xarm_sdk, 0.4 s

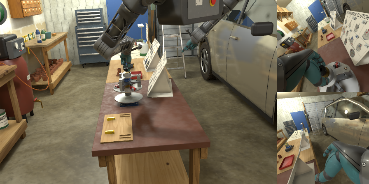R 394 -491 316, 67 15 -73, 23 -97 1, 44, tips 15 6 125, 15 87 126, 7 44 74, -10 41 66. L 526 -35 255, 1 0 -100, -89 46 -1, 43, tips 15 -19 124, 24 -75 126, 6 -79 126, -10 -40 66. Base. Camera -783 1052 704, 70 -63 -34, -68 -73 -6
right.set_servo_cartesian([393.6, -491.3, 316.0, 179.5, -43.0, 13.6])
right.set_gripper_position(394)
right.move_thumb(15.0, 6.1, 124.6)
right.move_index(14.7, 87.4, 125.6)
right.move_middle(6.7, 43.7, 74.1)
right.move_ring(-9.9, 40.6, 65.5)
left.set_servo_cartesian([526.0, -35.4, 255.1, -179.5, 0.3, -117.2])
left.set_gripper_position(381)
left.move_thumb(15.0, -19.0, 124.5)
left.move_index(23.7, -74.9, 125.8)
left.move_middle(6.1, -79.0, 126.3)
left.move_ring(-9.8, -40.3, 66.0)
base.move(0.0, 0.0, 0.0)

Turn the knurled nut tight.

right.set_servo_cartesian([392.7, -491.5, 315.8, 179.5, -43.0, 13.6])
right.set_gripper_position(391)
right.move_thumb(14.9, 6.2, 124.7)
right.move_index(14.7, 87.2, 125.6)
right.move_middle(6.7, 43.7, 74.2)
right.move_ring(-10.4, 40.7, 64.7)
left.set_servo_cartesian([551.9, -54.2, 253.2, -179.8, 0.1, -117.4])
left.set_gripper_position(358)
left.move_thumb(15.2, -18.7, 124.4)
left.move_index(23.7, -73.9, 125.8)
left.move_middle(6.4, -73.9, 124.7)
left.move_ring(-9.8, -40.3, 65.3)
base.move(-0.1, 0.1, 0.0)
